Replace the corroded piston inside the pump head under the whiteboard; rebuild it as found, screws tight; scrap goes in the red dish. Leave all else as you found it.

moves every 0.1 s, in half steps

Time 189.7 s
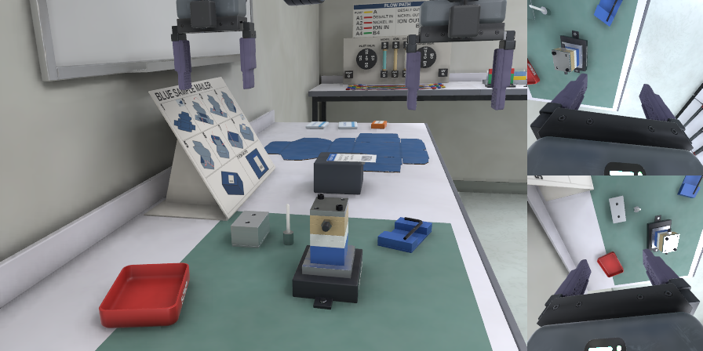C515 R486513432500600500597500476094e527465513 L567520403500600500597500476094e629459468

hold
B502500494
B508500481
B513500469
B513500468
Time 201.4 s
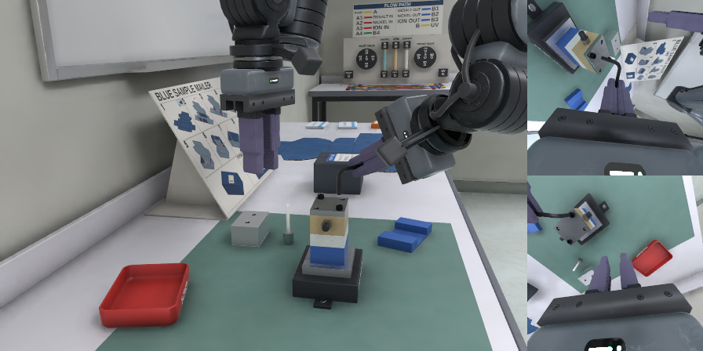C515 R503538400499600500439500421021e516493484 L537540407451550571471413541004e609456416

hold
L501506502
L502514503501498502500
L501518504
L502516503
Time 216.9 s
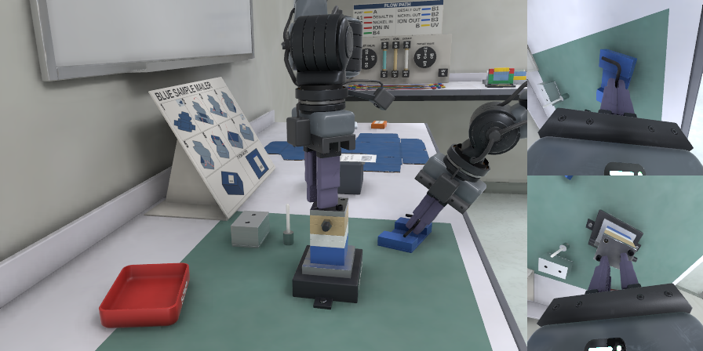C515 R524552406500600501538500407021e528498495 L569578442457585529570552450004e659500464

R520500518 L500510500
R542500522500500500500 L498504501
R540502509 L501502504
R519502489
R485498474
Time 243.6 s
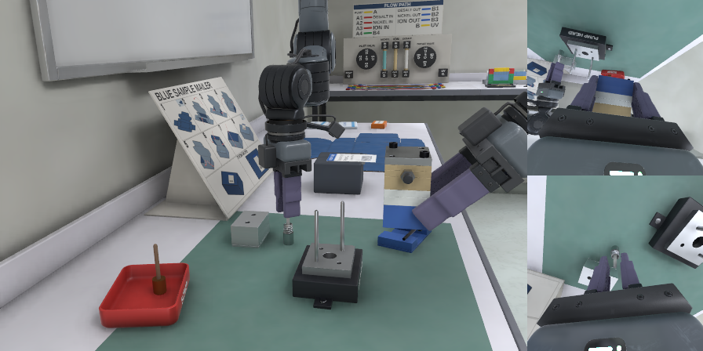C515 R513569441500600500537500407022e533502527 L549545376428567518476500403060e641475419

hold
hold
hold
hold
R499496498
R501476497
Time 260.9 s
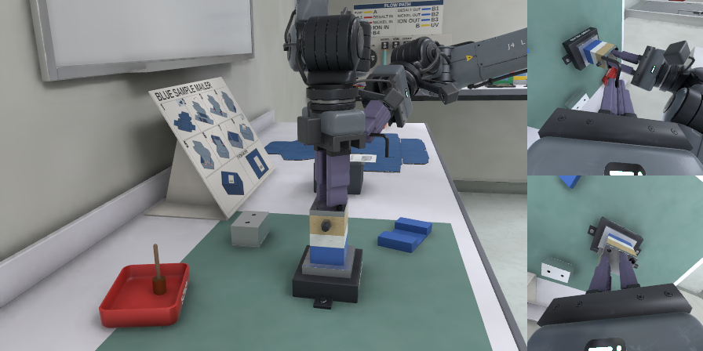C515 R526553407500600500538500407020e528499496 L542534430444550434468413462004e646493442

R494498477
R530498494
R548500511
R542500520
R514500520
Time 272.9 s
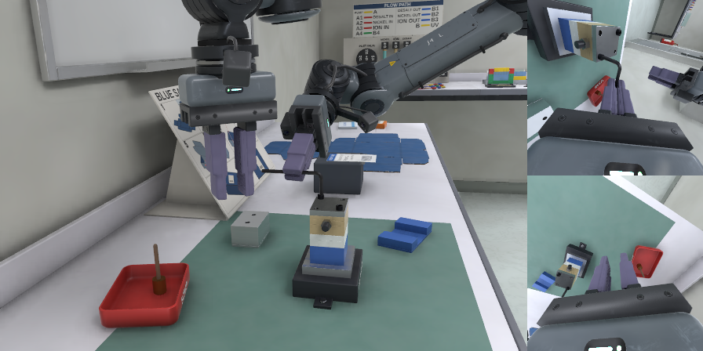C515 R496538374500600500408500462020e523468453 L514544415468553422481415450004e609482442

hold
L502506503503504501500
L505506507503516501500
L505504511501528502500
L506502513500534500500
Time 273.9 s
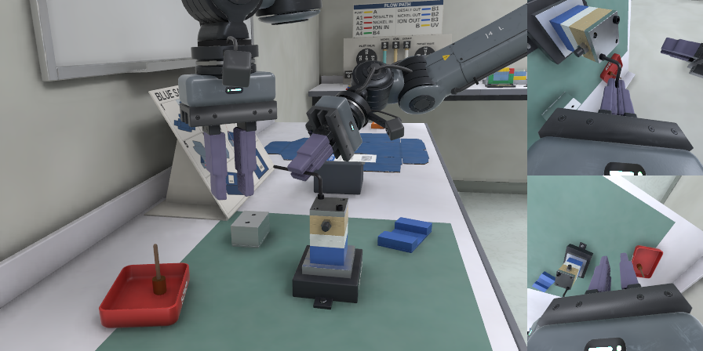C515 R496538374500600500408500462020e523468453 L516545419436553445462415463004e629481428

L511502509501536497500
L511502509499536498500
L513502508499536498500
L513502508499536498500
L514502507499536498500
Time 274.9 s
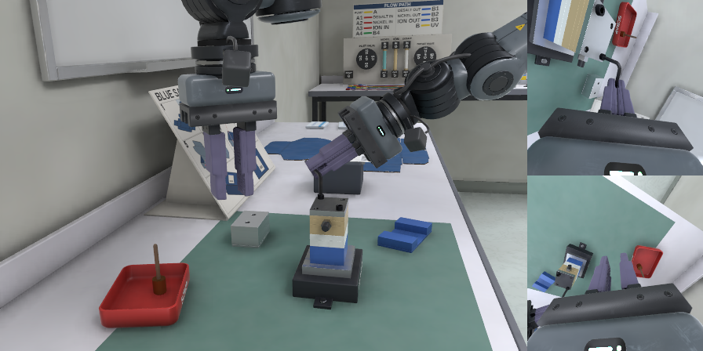C515 R496538374500600500408500462020e523468453 L522545423415553497447415494004e644467412

L516502502496538498500
L514502500496534498500
L512502499497522499500
hold
hold
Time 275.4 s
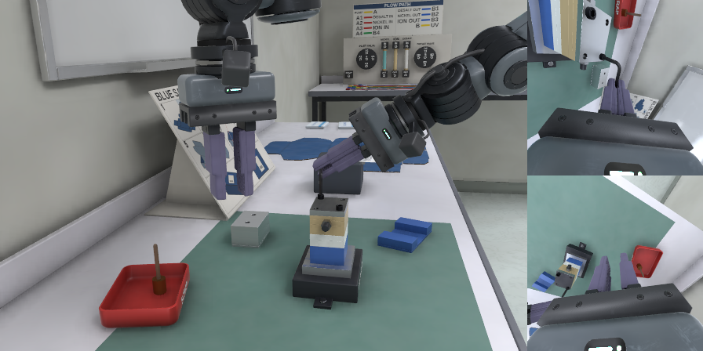C515 R496538374500600500408500462020e523468453 L524545424417553516447415506004e643462409

hold
L499500498498492497500
L494498499498482497500
L494484499497482499500
L501472502500490500500
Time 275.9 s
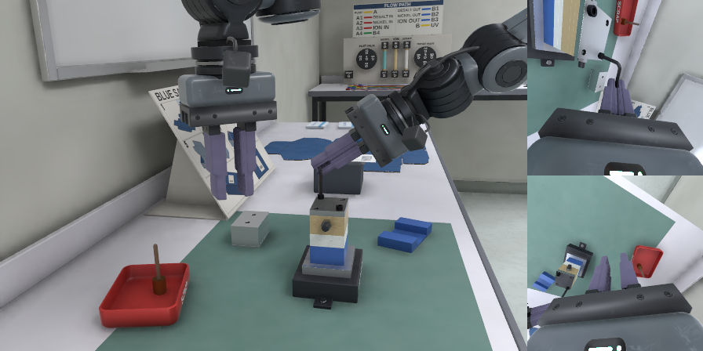C515 R496538374500600500408500462020e523468453 L523543424416554507446416501004e644463410

L527480511506496491500e519476485
L555506521514500481500
L574530530518500473500
L577544532519500470500
L568542529515500475500
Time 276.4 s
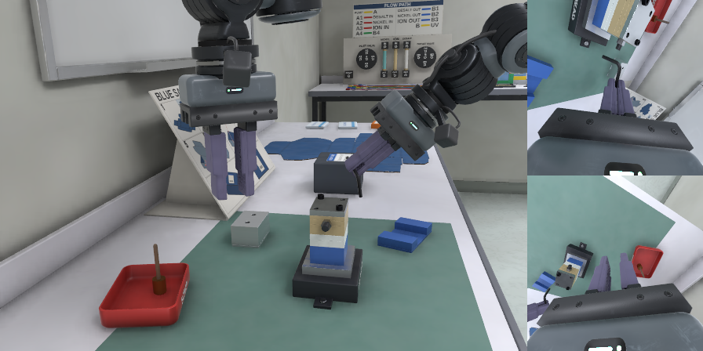C515 R496538374500600500408500462020e523468453 L540548430429569514430429490004e651458407

L553532522518494480500
L530518511536468482500
L508506504556442483500e517522515
L500500500565428482500e518526516
L499500498568426483500
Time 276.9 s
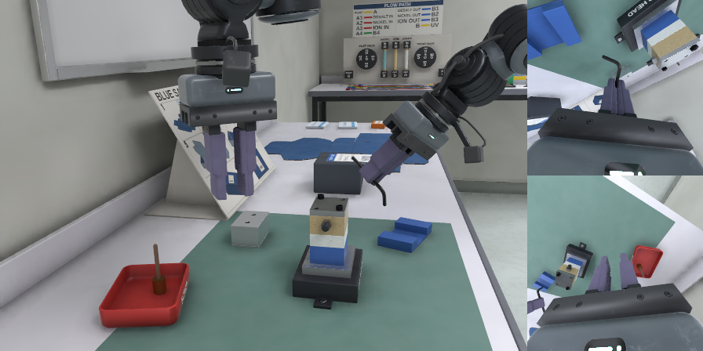C515 R496538374500600500408500462020e523468453 L545551432434573516438459433004e656462410

L500500500569426484500
R500500500 L500500500568424483500
L500500500568424483500e514526524
L500500500568424483500
L500500500568426483500
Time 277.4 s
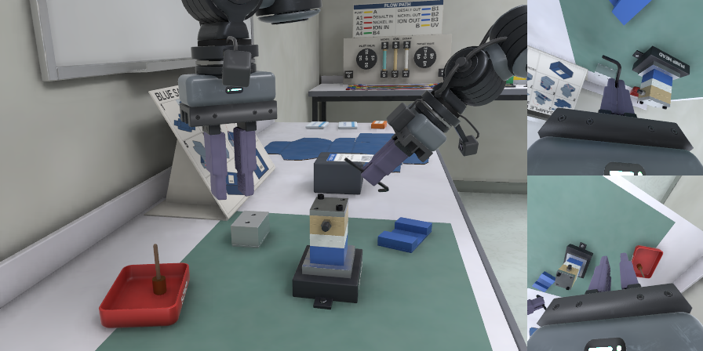C515 R496538374500600500408500462020e523468453 L545552432434573516500522402004e661471417

L500500500569426484500
L500500500569424484500
L504502502564430483500e509524523
L524514510544456480500
L548528518523484477500
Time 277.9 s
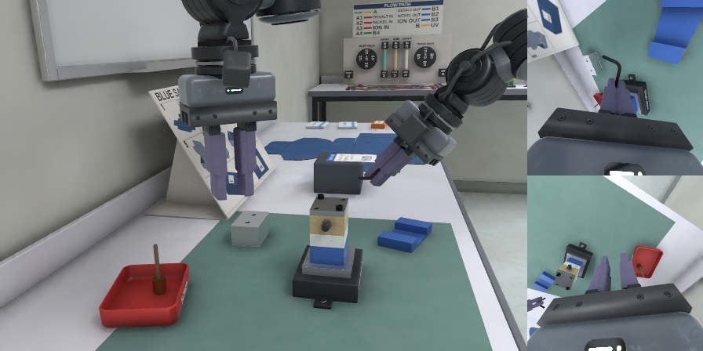C515 R496538374500600500408500462020e523468453 L549554434437576519554560441004e664477423

L568540526516496474500
L580548533517498472500
L575554531515498473500
L561560526511498478500
L535556515507500486500
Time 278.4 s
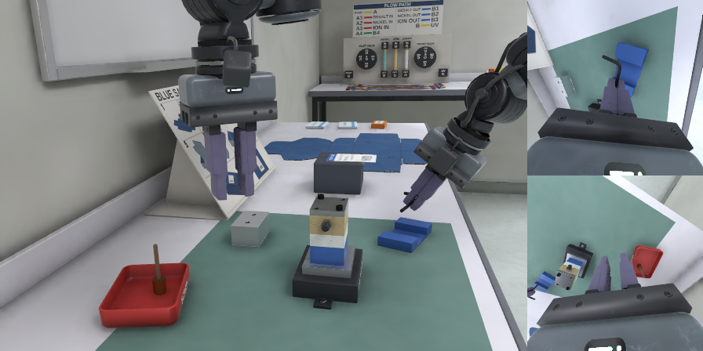C515 R496538374500600500408500462020e523468453 L568568441455585528569553450004e667478425

L512544507e486506505
L500524500
hold
hold
hold
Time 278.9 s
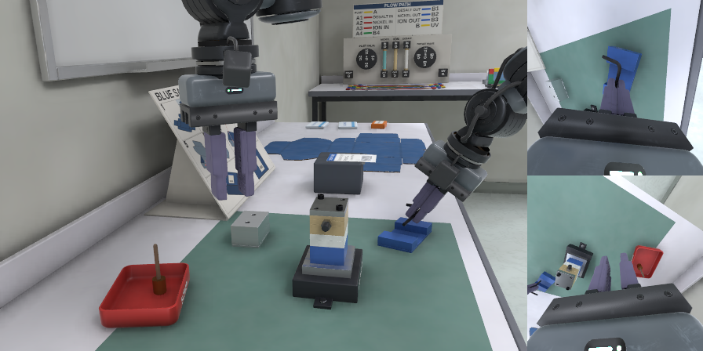C515 R496538374500600500408500462020e523468453 L568572442456585528569552450004e665479426

L500518500
L498534501
L499534503
L500524500501498502511
L501512497
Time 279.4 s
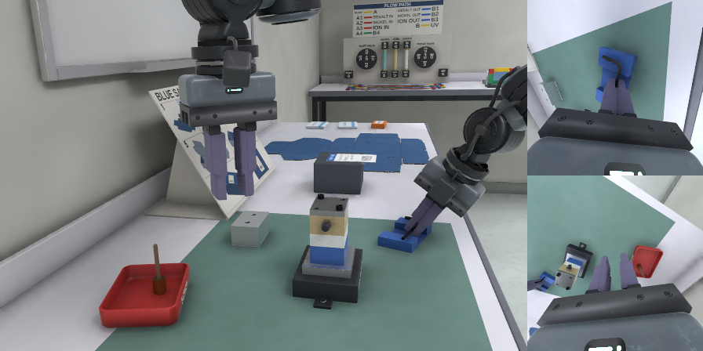C515 R496538374500600500408500462020e523468453 L568579442455585529569553450004e663481428

hold
L502502499499500498500
hold
hold
L500496500
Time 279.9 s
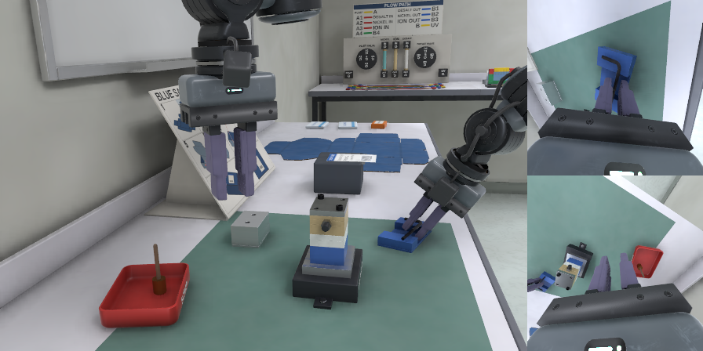C515 R496538374500600500408500462020e523468453 L568579442456585528569552450015e663482428

L510480493
R500500500500502500539 L520460486
L526446482
L526438482500500500540
L523434484500500500540e539464479
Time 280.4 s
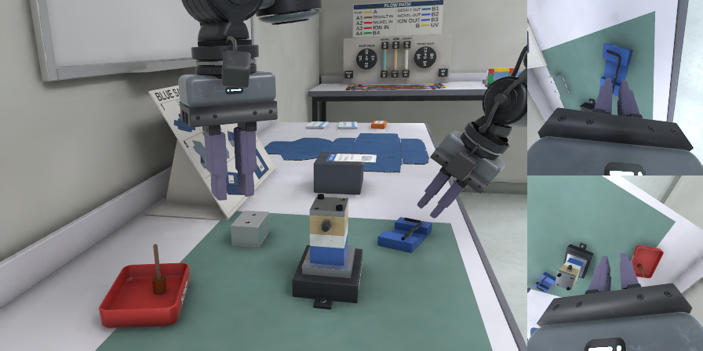C515 R496538374500600500407500463021e523468453 L574566438456585528569552450015e671477425

L523436487500500500540
L518444488500500500540
L513458491503502501540
L506478498503502501540
L500492500500500500540
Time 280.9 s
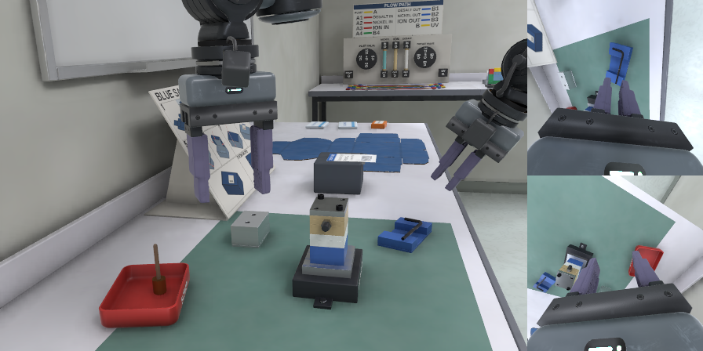C515 R496538374500600500407500463059e523468453 L577555436456585529569553450025e678470422

L500500500500500500540
L500502500500500500528
hold
hold
hold
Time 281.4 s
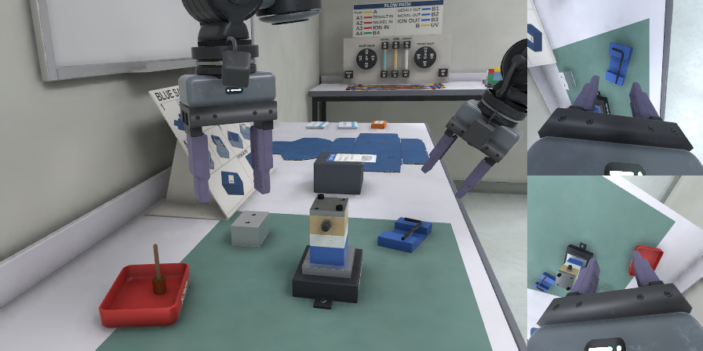C515 R496538374500600500407500463059e523468453 L577555436456585528569552450060e678470422

hold
hold
hold
hold
hold
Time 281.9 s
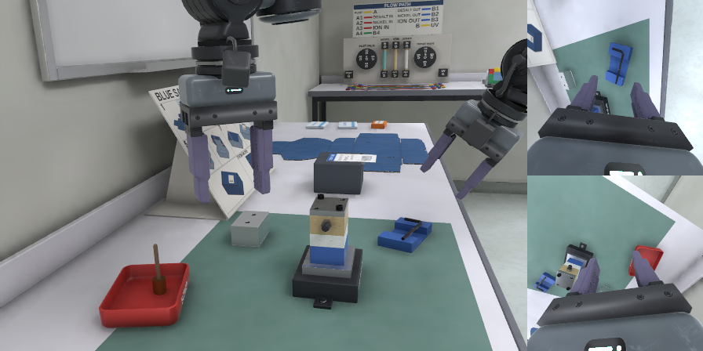C515 R496538374500600500407500463059e523468453 L577555436456585529569552450060e678470422

hold
hold
hold
hold
hold
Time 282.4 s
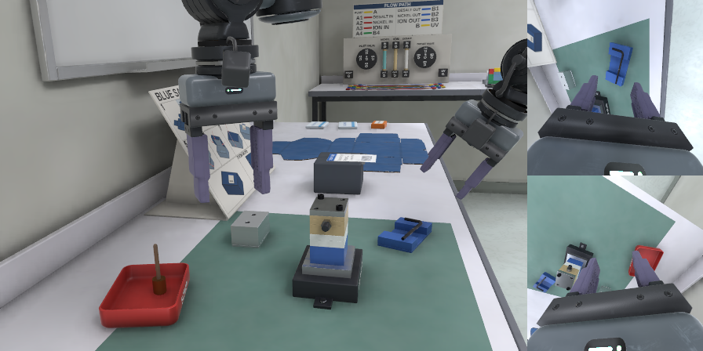C515 R496538374500600500407500463059e523468453 L577555436456585529569552450060e678470422

done
